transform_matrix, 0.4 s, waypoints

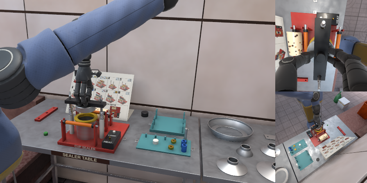R 598 -208 220, -1 0 -100, -100 0 1, 38, tips 0 -31 176, 15 29 178, -15 29 178. Base. Camera -452 -700 659, 93 20 -32, 22 -97 4
matrix: 0.001 -1.000 -0.007 0.598 -1.000 -0.001 -0.002 -0.208 0.002 0.007 -1.000 0.220; gripper: 0.038; thumb: 0.000 -0.031 0.176; index: 0.015 0.029 0.178; middle: -0.015 0.029 0.178
base: 0.000 0.000 0.000

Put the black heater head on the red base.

matrix: 0.001 -1.000 -0.005 0.598 -1.000 -0.001 -0.001 -0.208 0.001 0.005 -1.000 0.192; gripper: 0.023; thumb: 0.000 -0.008 0.168; index: 0.015 0.009 0.172; middle: -0.015 0.012 0.172
